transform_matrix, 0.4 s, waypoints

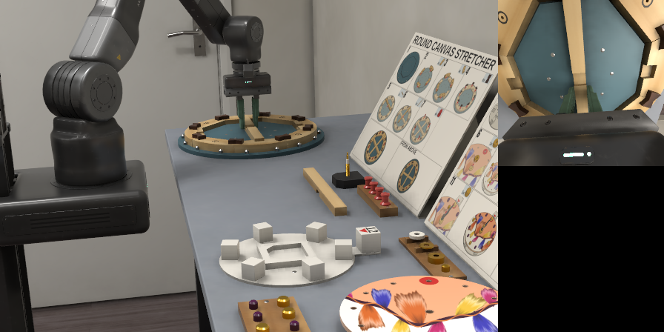R 434 305 35, 0 0 -100, -100 0 0, 21. Base. Camera 161 -1666 488, 13 95 -27, 99 -15 -5
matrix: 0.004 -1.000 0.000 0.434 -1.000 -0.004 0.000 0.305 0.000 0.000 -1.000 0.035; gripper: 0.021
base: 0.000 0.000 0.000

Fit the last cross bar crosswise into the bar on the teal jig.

matrix: 0.004 -1.000 -0.001 0.433 -1.000 -0.004 -0.001 0.305 0.001 0.001 -1.000 0.035; gripper: 0.036
